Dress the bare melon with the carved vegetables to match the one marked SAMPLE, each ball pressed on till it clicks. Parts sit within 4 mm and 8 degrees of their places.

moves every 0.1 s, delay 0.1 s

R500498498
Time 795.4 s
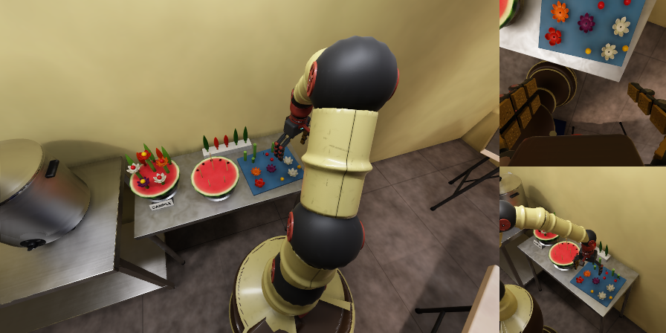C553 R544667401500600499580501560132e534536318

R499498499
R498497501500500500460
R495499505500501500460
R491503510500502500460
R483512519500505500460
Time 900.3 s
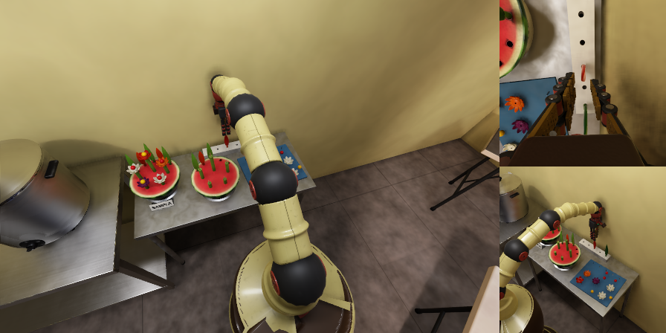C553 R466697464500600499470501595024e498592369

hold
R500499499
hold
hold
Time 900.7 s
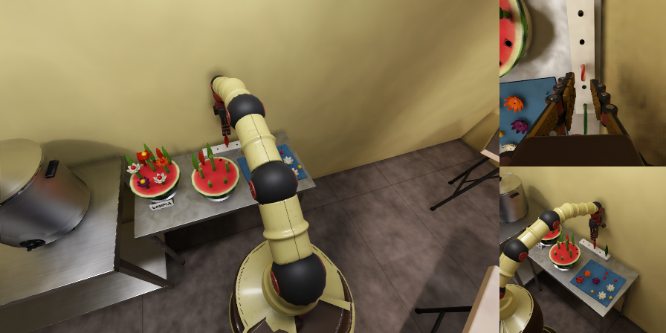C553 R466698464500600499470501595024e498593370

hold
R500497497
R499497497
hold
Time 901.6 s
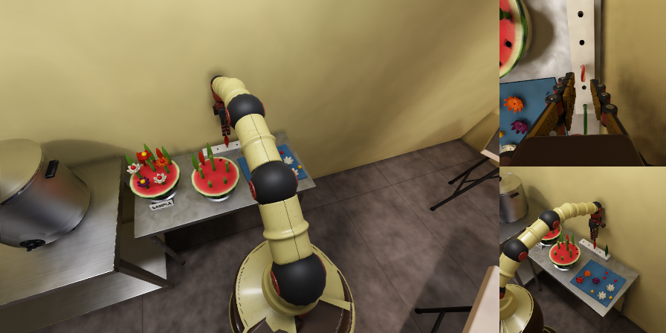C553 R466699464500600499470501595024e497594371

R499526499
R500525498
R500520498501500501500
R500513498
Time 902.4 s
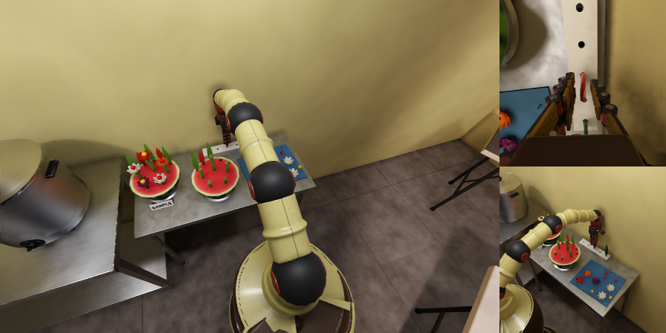C553 R466714464500600500470500595024e497602373

R500497498500500500476
hold
hold
hold
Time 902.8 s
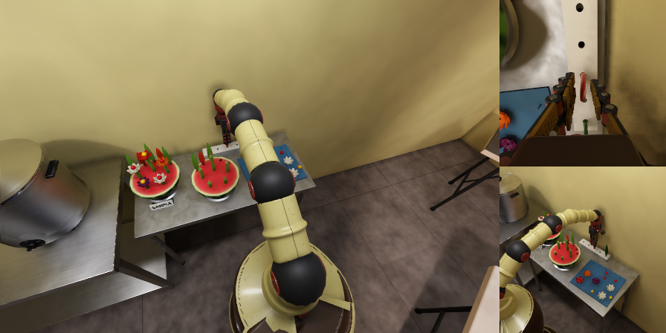C553 R466714464499600500470500595022e497601373

hold
hold
hold
hold
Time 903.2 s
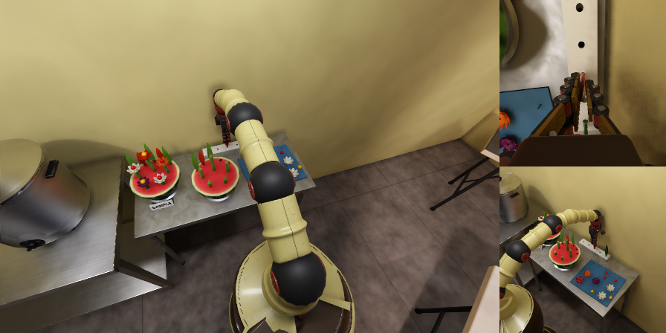C553 R466714464499600500470500595007e497601373

hold
hold
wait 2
R500496498
R500493498
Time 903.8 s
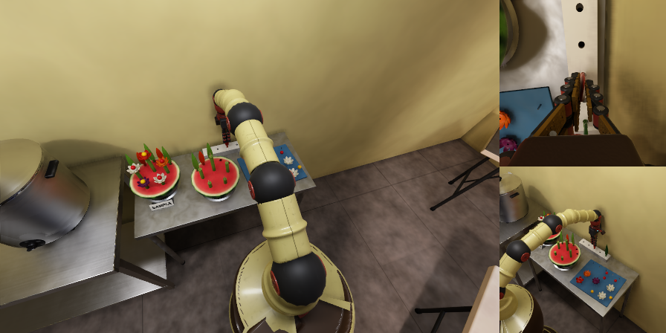C553 R466714464499600500470500595007e497601373

R500485498
R500477498500501500500
R500471496500506500500
R500472493500514500500
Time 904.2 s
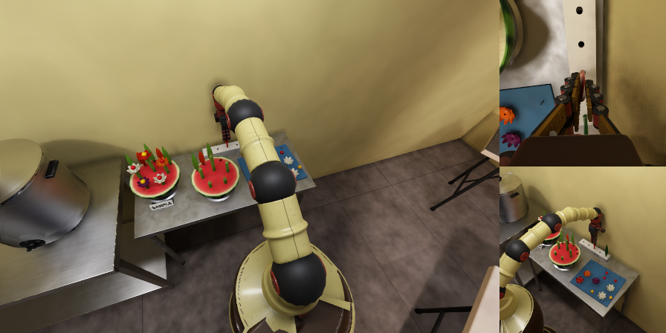C553 R466706464499600500473500596007e497596371

R500477490500524500500
R499481489500532500500
R499484488499535500500
R499485487499536500500
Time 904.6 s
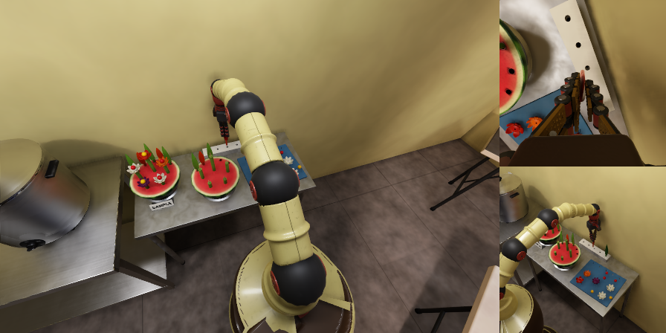C553 R465698459499600500523500597007e498588367

R499486486500536500500
R499486485500536500500
R499486484500537500500
R499486485499537500500
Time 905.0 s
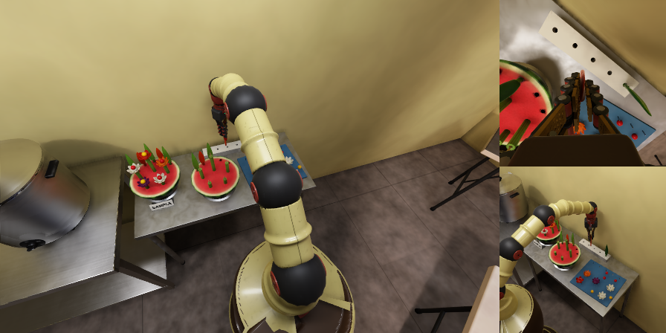C553 R465693454500600501565500576007e498580363

R499487485499536500500
R499488484499536500500
R499488483500537500500
R499488484500537500500
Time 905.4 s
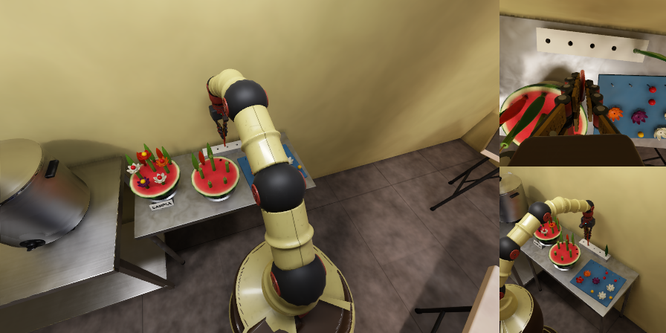C553 R465688448500600501597500525007e498574358

R499488484500536501500
R499490483500536501500
R499491482499536500500
R499491482499536500500
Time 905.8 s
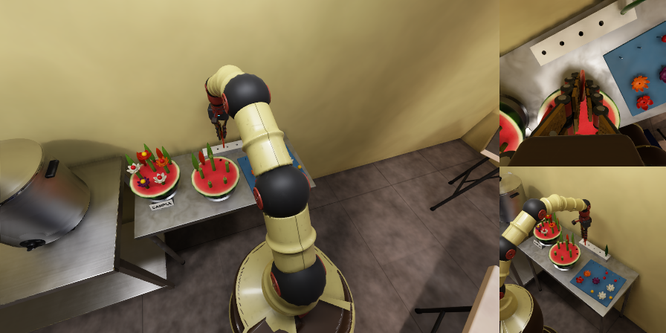C553 R464685442500600500598500478007e499568354

R499492483500536500500
R499493482500537500500
R499495481499537500500
R499497481499536500500
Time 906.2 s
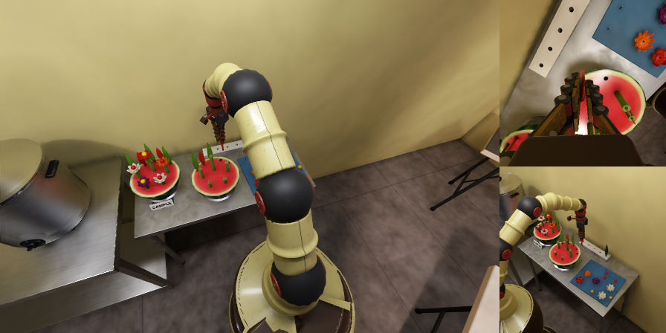C553 R464683434500600500567500426007e499563349

R499501482500535500500
R499504484500533500500
R499508486500523500500
R500508490500512501500
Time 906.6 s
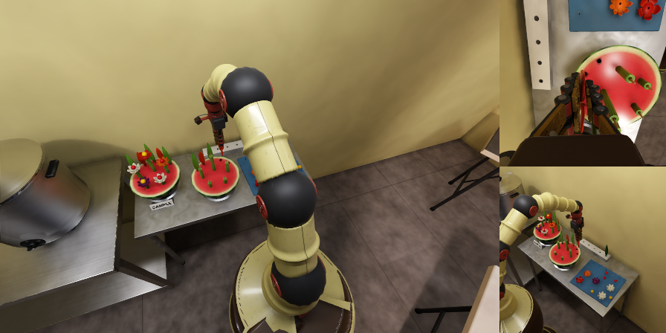C553 R463686428500600500533500406007e499561346

R500505493500505500500
R501502497
R500500498500500500500
hold
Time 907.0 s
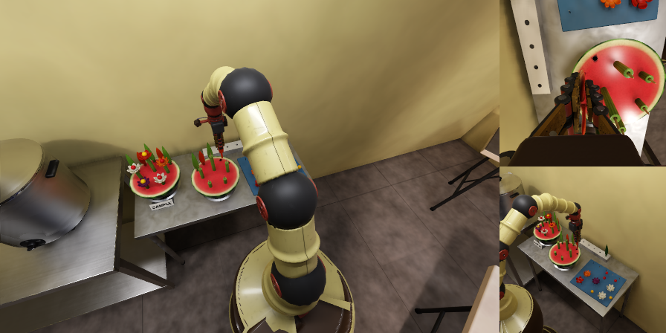C553 R463687427500600500530500405007e498561346

hold
R501498499
hold
hold
R501499500
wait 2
